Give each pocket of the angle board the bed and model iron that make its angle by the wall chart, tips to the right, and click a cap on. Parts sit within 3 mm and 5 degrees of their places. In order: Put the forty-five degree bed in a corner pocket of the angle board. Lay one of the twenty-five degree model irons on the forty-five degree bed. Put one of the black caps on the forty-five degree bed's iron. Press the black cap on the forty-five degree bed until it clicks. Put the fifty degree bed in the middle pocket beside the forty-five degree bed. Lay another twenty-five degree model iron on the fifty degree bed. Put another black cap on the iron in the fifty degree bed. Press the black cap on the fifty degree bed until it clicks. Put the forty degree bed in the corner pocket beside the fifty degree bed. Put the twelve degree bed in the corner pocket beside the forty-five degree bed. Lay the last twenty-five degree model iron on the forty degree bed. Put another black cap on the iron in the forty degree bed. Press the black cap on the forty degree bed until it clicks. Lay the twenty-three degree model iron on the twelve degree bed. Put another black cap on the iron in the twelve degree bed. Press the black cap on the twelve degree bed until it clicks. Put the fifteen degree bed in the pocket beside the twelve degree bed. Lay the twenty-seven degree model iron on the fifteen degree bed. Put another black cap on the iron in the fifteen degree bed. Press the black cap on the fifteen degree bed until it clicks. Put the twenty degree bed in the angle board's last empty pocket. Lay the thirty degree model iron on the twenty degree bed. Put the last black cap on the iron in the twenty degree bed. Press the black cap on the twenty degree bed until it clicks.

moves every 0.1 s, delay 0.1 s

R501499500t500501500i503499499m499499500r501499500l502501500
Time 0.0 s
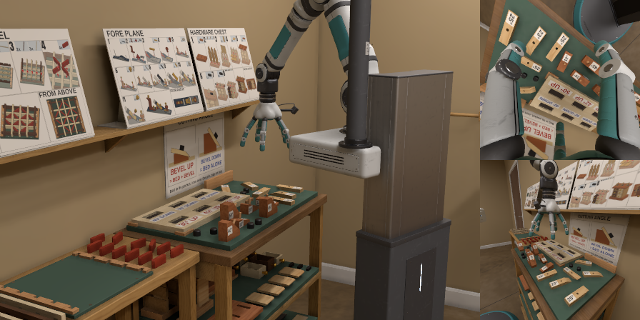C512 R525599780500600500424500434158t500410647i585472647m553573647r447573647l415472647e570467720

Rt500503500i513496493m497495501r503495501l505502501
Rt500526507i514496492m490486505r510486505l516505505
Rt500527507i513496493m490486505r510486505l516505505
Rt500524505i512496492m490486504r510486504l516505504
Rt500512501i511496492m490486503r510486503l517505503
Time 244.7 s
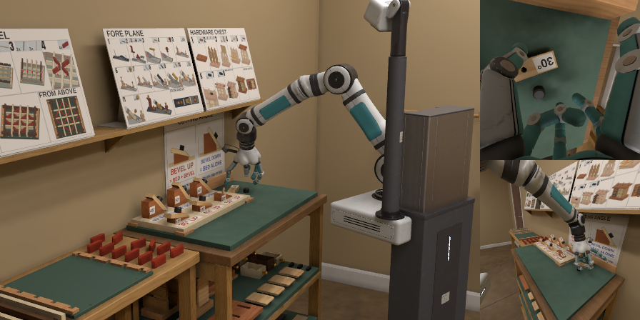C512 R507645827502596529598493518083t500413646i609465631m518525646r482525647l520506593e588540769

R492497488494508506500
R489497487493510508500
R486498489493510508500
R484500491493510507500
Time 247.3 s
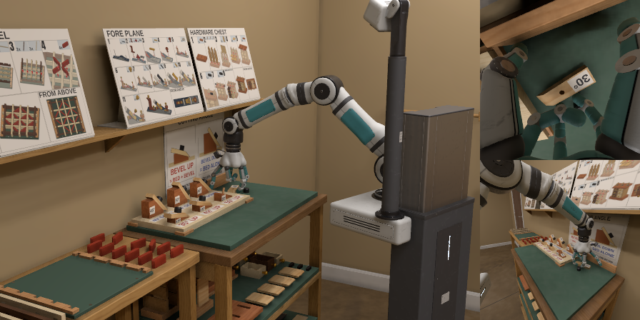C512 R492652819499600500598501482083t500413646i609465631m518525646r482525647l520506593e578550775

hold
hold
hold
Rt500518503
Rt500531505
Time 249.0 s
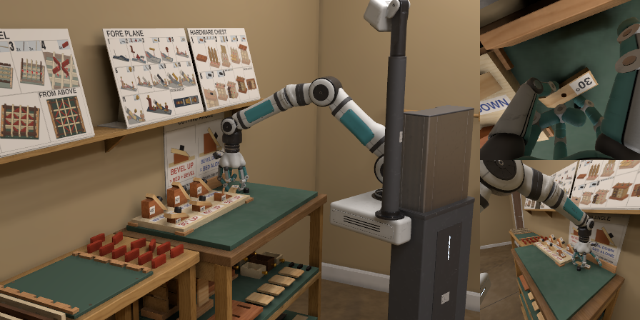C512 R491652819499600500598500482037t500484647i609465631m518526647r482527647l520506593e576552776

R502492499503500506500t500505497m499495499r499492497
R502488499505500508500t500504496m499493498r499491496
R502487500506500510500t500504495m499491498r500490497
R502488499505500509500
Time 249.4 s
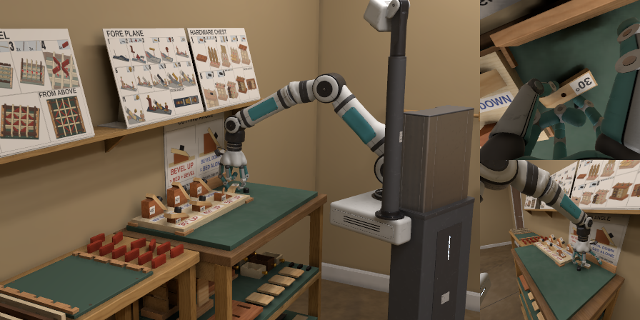C512 R491650819492600504598508482037t500483647i609465631m517526647r481525646l520506593e580547774

R502490499504500508500
R502493500502500505500
R502496500501500502500
hold
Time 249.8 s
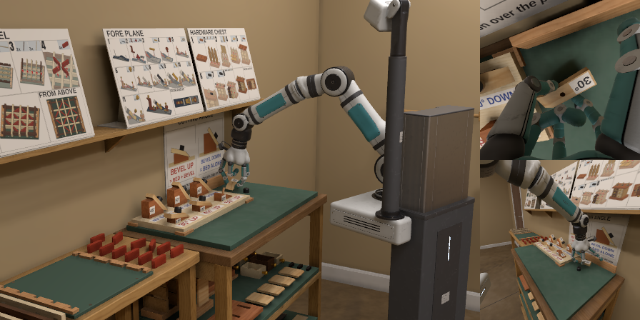C512 R491646819481598510597520483035t500481646i609465631m517523647r481522645l520506593e586542771

hold
R501498498500497500500
R502496495500492500500
R503495493501485499500
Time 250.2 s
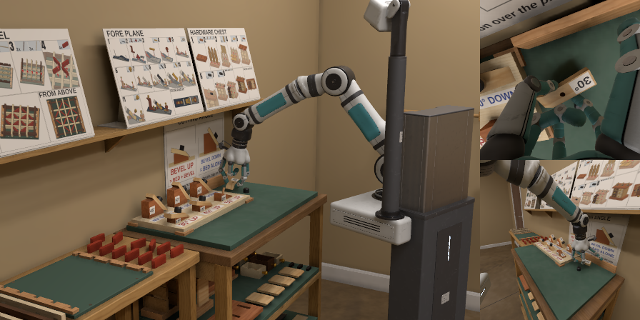C512 R491645819481598510597520485035t500481646i609465631m517523647r481522645l520506593e586542771

R504495492501479498500
R504495490501474498500
R504494489500472499500
R504494489500471499500
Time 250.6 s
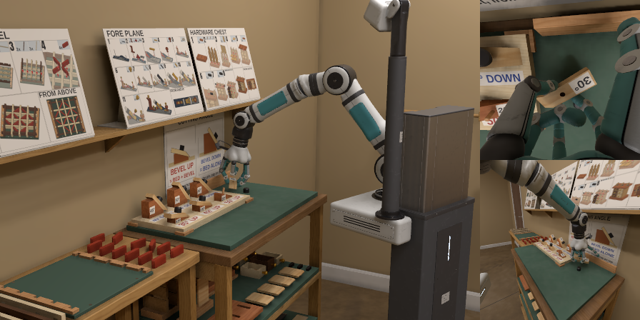C512 R492644815481598505597518513035t500481646i609465631m517523647r481522645l520506593e588541770

R505494488501470499500
R504494487501470500500
R504493486500470501500
R504493485500470501500
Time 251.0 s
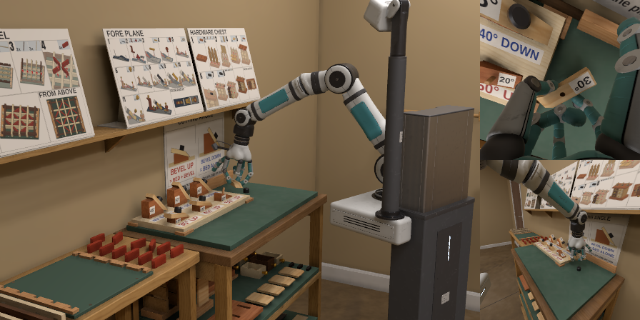C512 R494642810481598498583516554035t500481646i609465631m517523647r481522645l520506593e589540769

R503493485501470502500
R503493485501470502500
R502494486500470503500
R501494486500470503500
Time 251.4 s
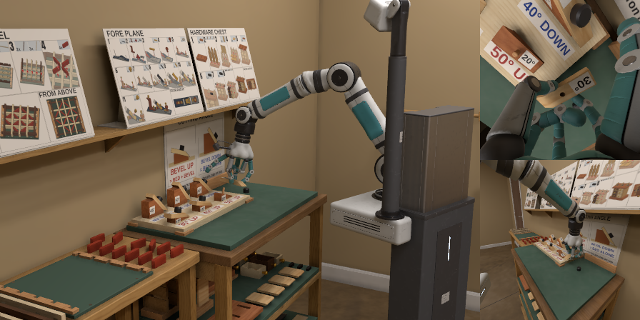C512 R495639803482598491551517584035t500481646i609465631m517523647r481522645l520506593e591538767

R500495486500470504500
R498496486501471504500
R497497487501471505500
R497497487500470505500
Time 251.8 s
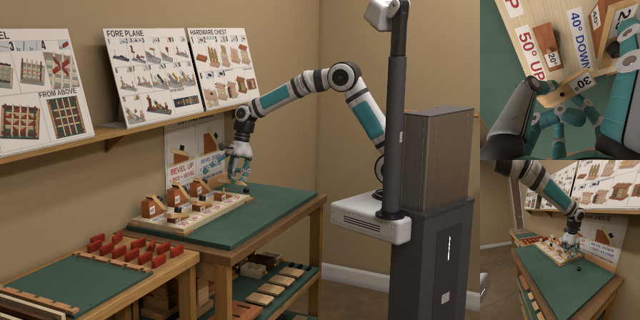C512 R494638797482597484509518598035t500481646i609465631m517523647r481522645l520506593e591538767

R496497488500470506500
R495498489500471507500
R495498489500471507500
R495498490501471507500
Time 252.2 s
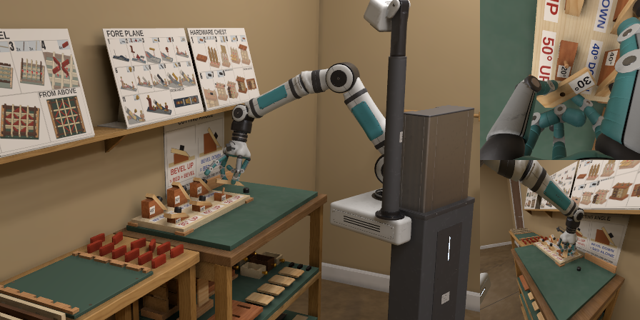C512 R492637791483596477465516592035t500481646i609465631m517523647r481522645l520506593e589539767

R494498490501472508500
R494498492500473509500
R495499493500474508500
R496499494500478507500
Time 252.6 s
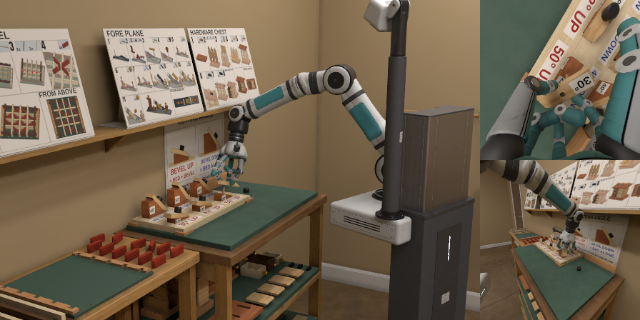C512 R489636787483594470429509570035t500481646i609465631m517523647r481522645l520506593e587541767

R496499495500483506500
R498499496500489504500
R499500497500493503500
R500500498500496502500
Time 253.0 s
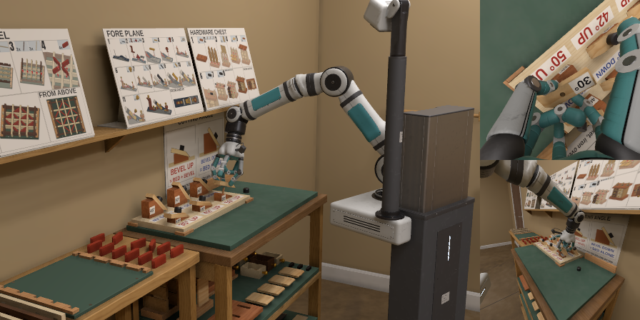C512 R487637785484593466413503549035t500481646i609465631m517523647r481522645l520506593e585542768

R500500499500498501500
hold
hold
hold
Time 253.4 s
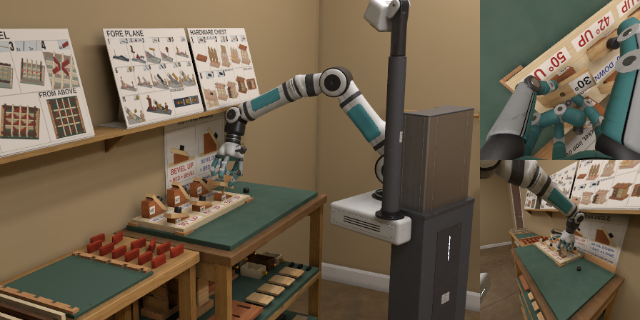C512 R486637784484592465411501545035t500481646i609465631m517523647r481522645l520506593e584543768

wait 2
R501500500500499501500
R501501500501499502500
R501502500
R501502499
R501503498
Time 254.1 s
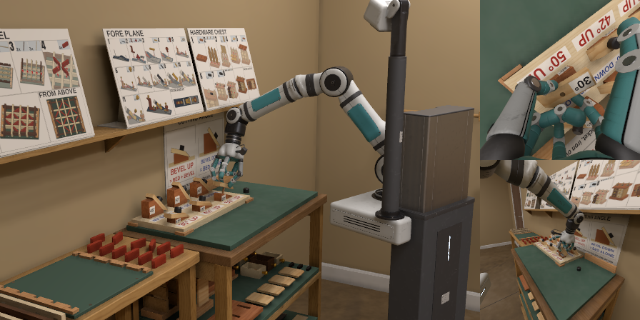C512 R486638784482592466410499544035t500481646i609465631m517523647r481522645l520506593e585542768

R501503498
hold
hold
hold
